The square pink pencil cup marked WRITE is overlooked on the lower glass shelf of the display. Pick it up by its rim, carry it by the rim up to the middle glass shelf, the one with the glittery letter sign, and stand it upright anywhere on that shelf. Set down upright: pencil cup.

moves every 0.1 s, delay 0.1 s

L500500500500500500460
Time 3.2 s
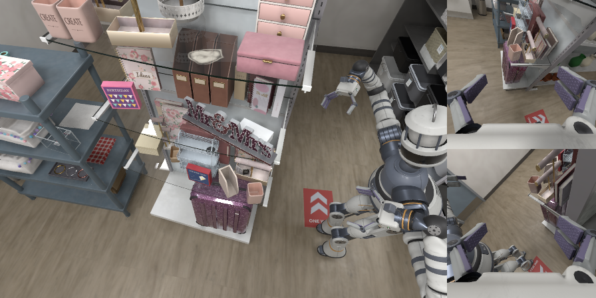C555 R634712453451556433445540574120e710726505 L617712333433554551544474586120e667726255

L496503502496502502460
L490507506489505506460
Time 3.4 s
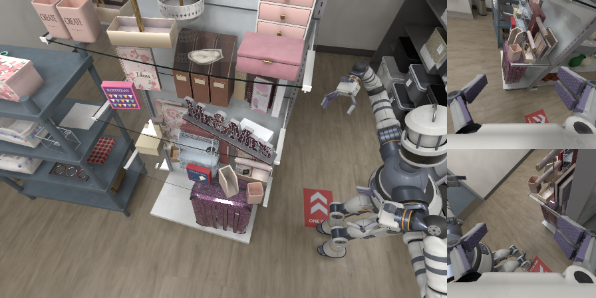C555 R634712453451556433445540574120e710726505 L617712333433554551544474586120e667726255

L482512510481509511500
L476516514475513514500
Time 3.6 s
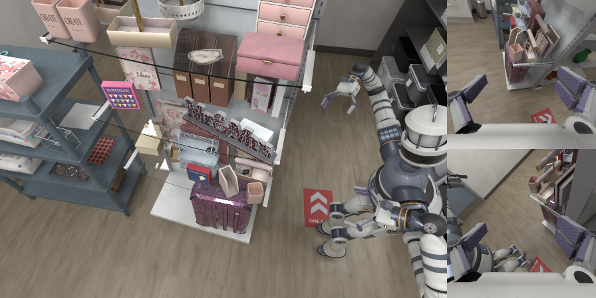C555 R634712453451556433445540574120e710726505 L614714335432556547551490585115e664724256

L472518516471515517460e477490511
L471519517469515518460e473491513
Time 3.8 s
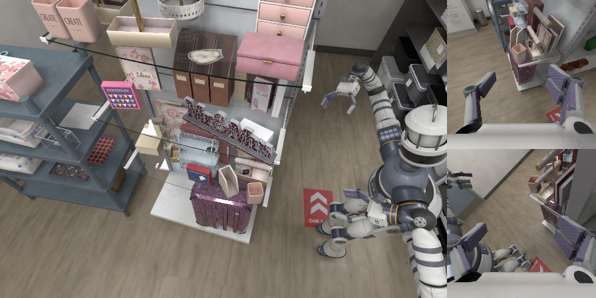C555 R634712453451556434445540574120e710726505 L610717337431557545558506581083e663722256

L471519517469516518460e476490514
L471519517468516517460
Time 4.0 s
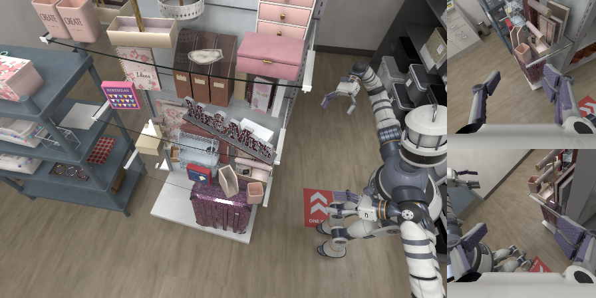C555 R634712453451556434445539574120e710726505 L602722342428558539565535567073e655720260

L470519516467516517460
L470520516468515517481
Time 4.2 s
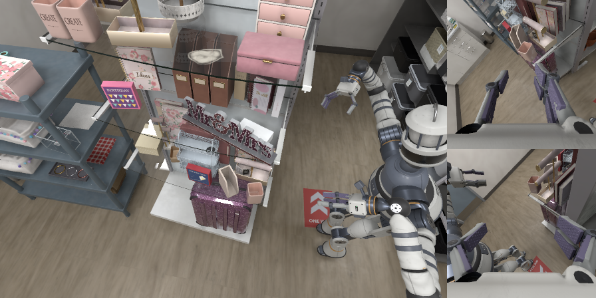C555 R634712453451556434445540574120e710726505 L596726345426558533566556550040e650717264

L470519517467516516500
L471519517467516515500
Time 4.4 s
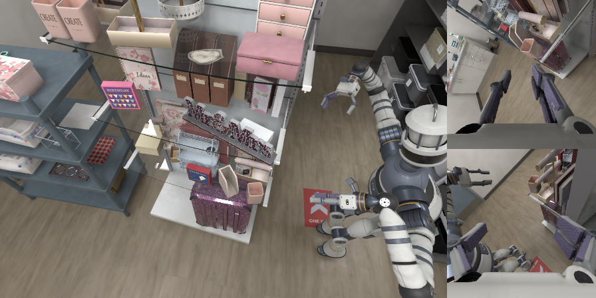C555 R634712453451556434445540574120e710726505 L590730348423557529564572528034e645716268

L471518517466515515500
L471519517465515514500
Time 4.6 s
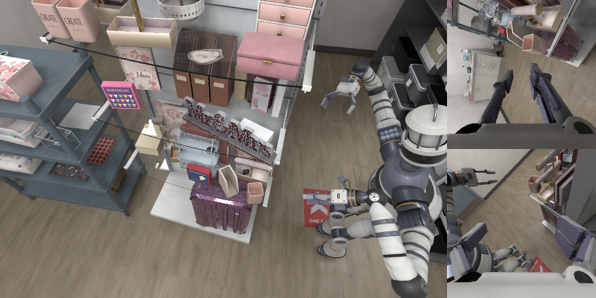C555 R634712453451556434445539574120e710726505 L584733352420555524558582503032e640715272

L470518517465514513500
L470519516465514511500
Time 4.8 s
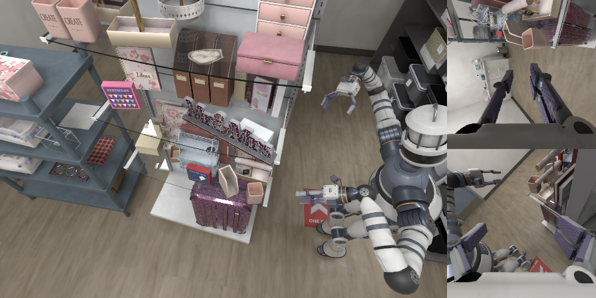C555 R634712453451556434445539574120e710726505 L579737355418554519550584478032e635713277

L471519516464513511500
L471518516463513510500e479495532
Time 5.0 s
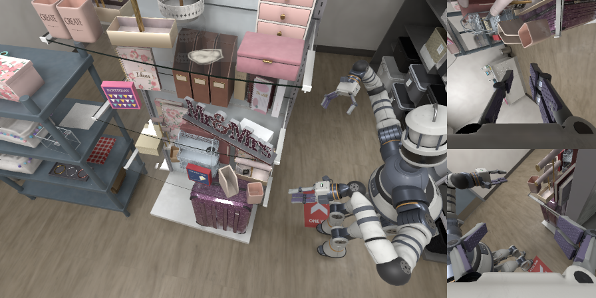C555 R634712453451556434445539574120e710726505 L573741358415552514541579453032e631712283

L472518517463512509500e480495534
L471519517463512509500e481496536
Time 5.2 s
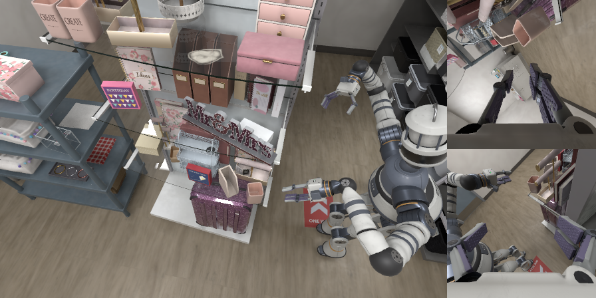C555 R634712453451556434445539574120e710726505 L568744361414550509533570437032e629711287

L472517516464511509500e484495536
L473517515464510508500e486496536
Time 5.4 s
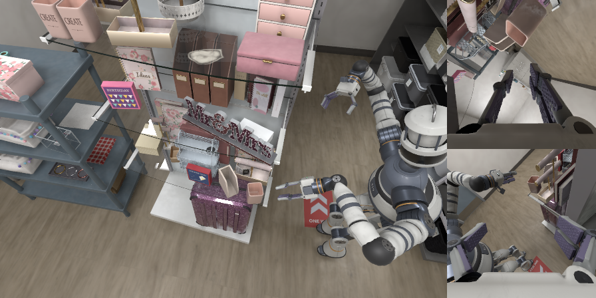C555 R634712453451556434445540574120e710726505 L561748365411545503522549415032e624710298

Re499501501 L475515514466509507500e489498535
L478513513471508506500
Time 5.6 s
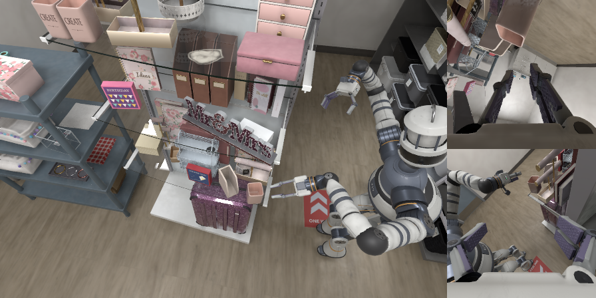C555 R634712453451556434445539574120e709726505 L556752368409541498514528405032e621709305

L482510511476507505500
L486509508481506504500
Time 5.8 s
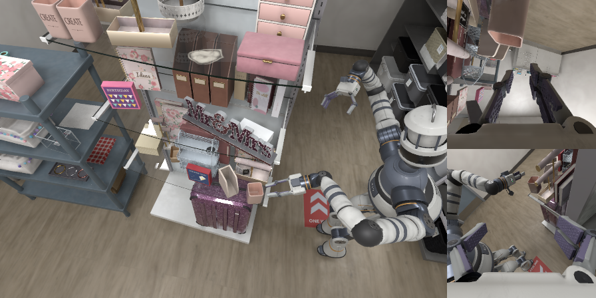C555 R634712453451556434445540574120e709726505 L552754370407537496509511401032e620709311

L491506505488504503500
hold
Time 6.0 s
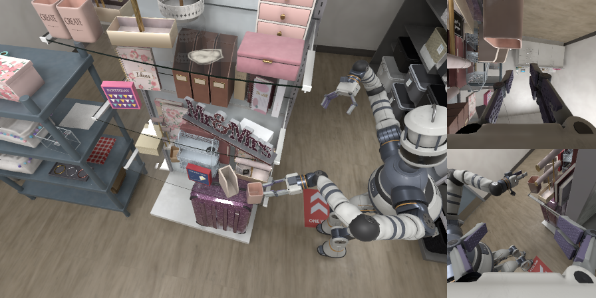C555 R634712453451556433445540574120e709726505 L550755371406535495506501400032e619709313

L499501500
L500499500500500500500
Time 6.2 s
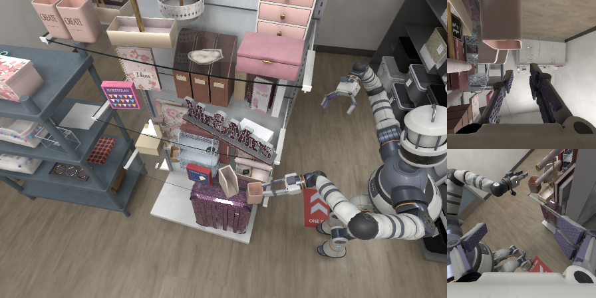C555 R634712453451556433445540574120e709726505 L550756371406534495505500400032e619710314

hold
L499502500
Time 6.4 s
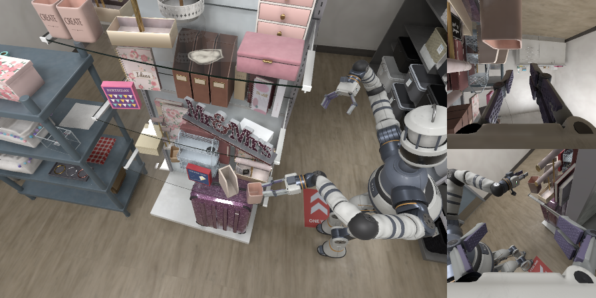C555 R634712453451556433445540574120e709726505 L550755371406534495505500400032e619709314

L495510500
L490518500
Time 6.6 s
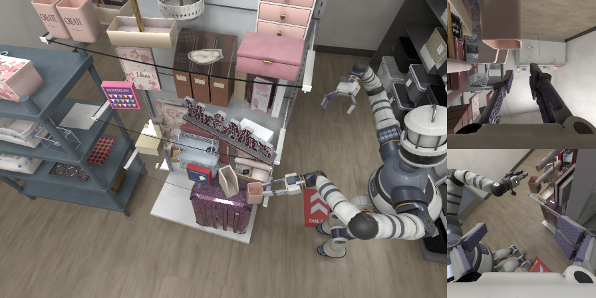C555 R634712453451556433445540574120e709726505 L549756371406534495505500400032e619710314

L485525500500499500500
L484527500
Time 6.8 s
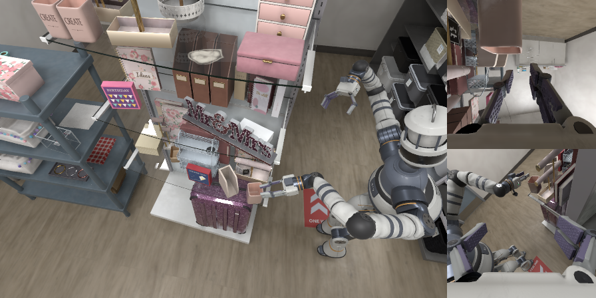C555 R634712453451556433445540574120e709726505 L546761371406534494506500400032e618713316

L484525499
L485522499
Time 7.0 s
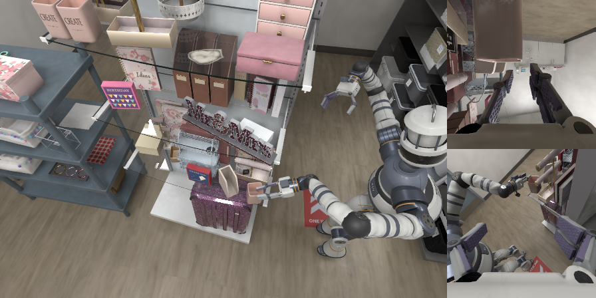C555 R634712453451556433445540574120e709726505 L543767371406534494507500400032e616717317

L488518499
L491513499
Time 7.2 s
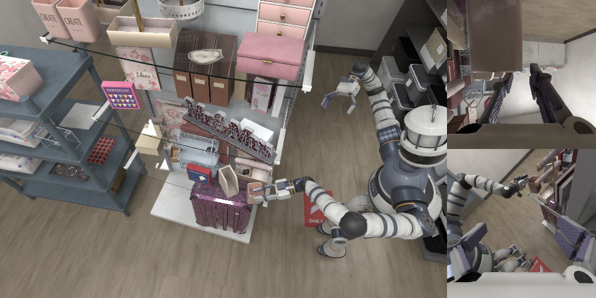C555 R634712453451556434445540574120e709726505 L540771371406534494507500400032e616719319

L495507500
hold
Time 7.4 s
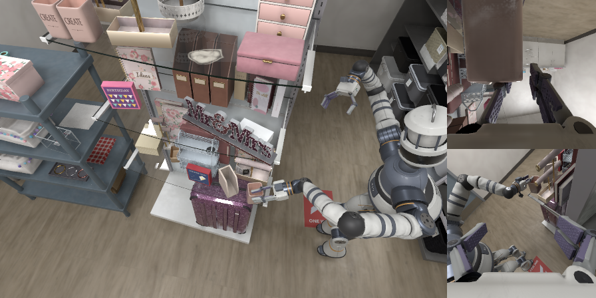C555 R634712453451556433445540574120e709726505 L539772371406534494506500400032e615720319

L500501500
hold
L500500500500500500468
L500500500
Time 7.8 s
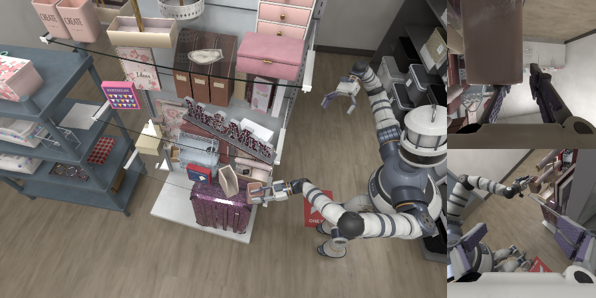C555 R634712453451556433445540574120e709726505 L539772371406534494506500400032e615721319

hold
hold
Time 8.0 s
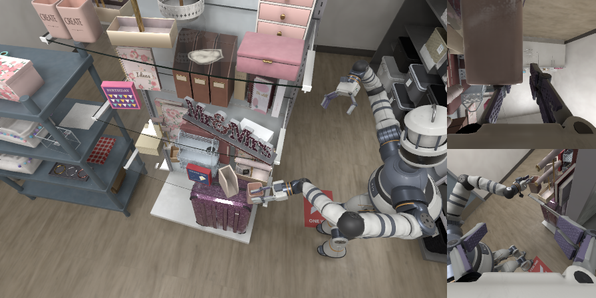C555 R634712453451556433445540574120e709726505 L539772371406534494506500400030e615721319

hold
hold
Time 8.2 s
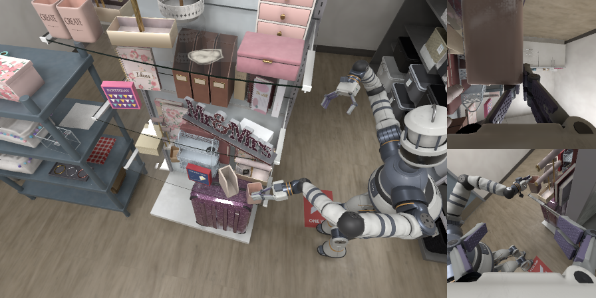C555 R634712453451556433445540574120e709726505 L539772371406534494506500400004e615721319

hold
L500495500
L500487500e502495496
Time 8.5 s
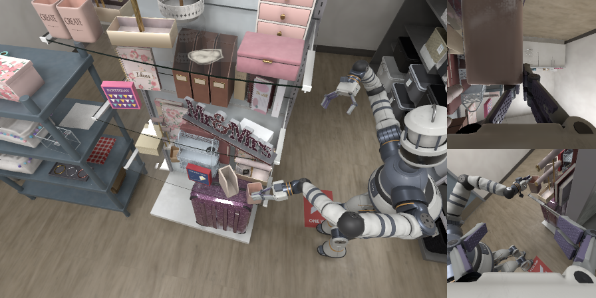C555 R634712453451556433445540574120e709726505 L539772371406534494506500400004e615721319

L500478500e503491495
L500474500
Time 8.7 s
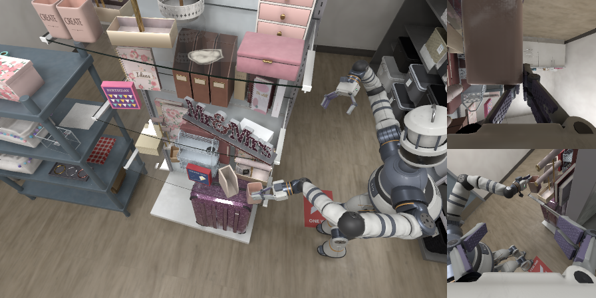C555 R634712453451556433445540574120e710726505 L539769371406535494506500400004e616719318

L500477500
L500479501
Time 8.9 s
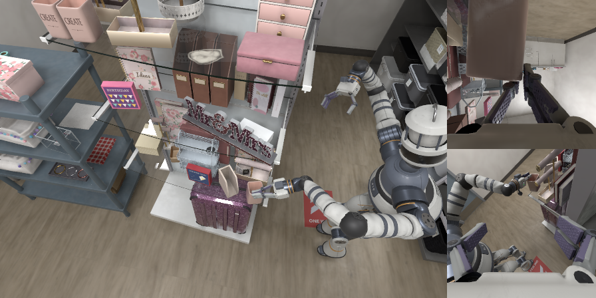C555 R634712453451556433445540574120e710726505 L539766371406535494506500400008e616717318

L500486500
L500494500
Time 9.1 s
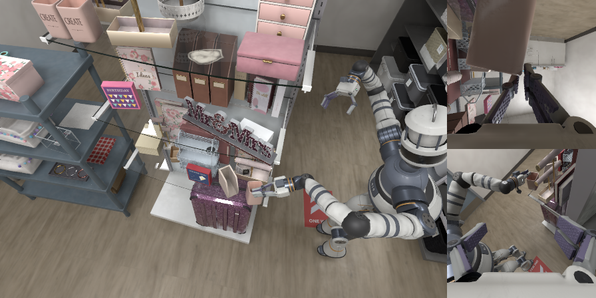C555 R634712453451556433445540574120e710726505 L539760371406534494506500400008e617714317

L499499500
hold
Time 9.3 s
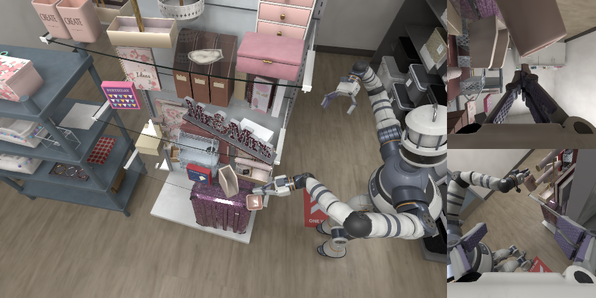C555 R634712453451556433445540574120e710726505 L539760371406534494506500400000e617714317

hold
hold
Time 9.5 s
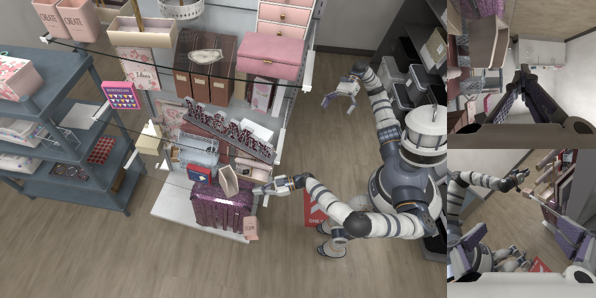C555 R634712453451556433445540574120e710726505 L539760371406534494506500400000e617714317

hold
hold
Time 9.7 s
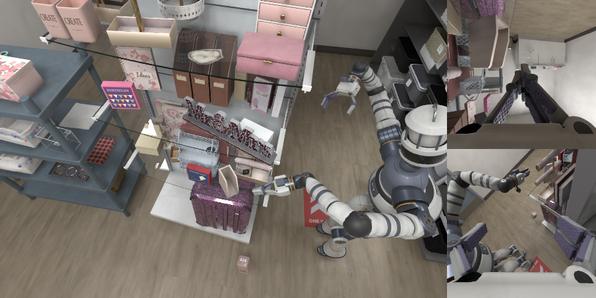C555 R634712453451556433445540574120e710726505 L539760371406534494506500400000e617714317

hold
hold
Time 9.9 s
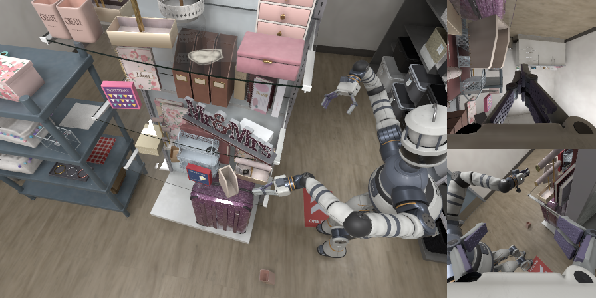C555 R634712453451556433445540574120e710726505 L539760371406534494506500400000e617714317

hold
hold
